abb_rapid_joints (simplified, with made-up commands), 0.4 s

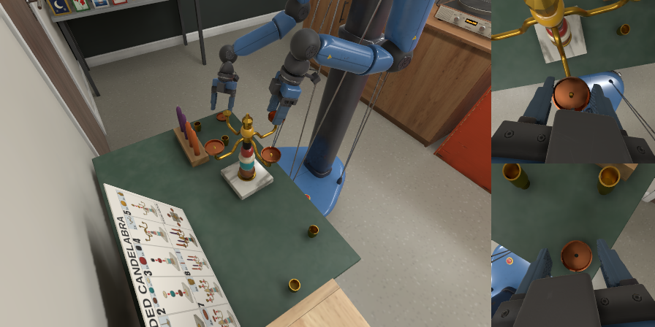R joints 10 -12 84 26 -56 -62, 404 -194 796, 36 30 -88, 64 -77 0, 68. L joints -13 -16 126 2 -96 -7, 376 141 992, 24 -9 -97, -34 -94 0, 53. Torso joints 826. Base. Camera 783 640 1519, -33 -55 -77, -86 51 0
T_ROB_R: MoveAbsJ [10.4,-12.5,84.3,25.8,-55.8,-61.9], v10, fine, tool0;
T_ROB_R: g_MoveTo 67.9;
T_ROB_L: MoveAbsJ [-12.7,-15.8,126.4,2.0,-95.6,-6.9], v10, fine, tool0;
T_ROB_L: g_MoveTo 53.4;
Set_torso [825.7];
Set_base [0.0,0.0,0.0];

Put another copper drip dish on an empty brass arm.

T_ROB_R: MoveAbsJ [10.4,-10.6,77.9,27.3,-51.7,-64.4], v80, fine, tool0;
T_ROB_L: g_MoveTo 65.4;
Set_base [0.0,0.1,0.0];
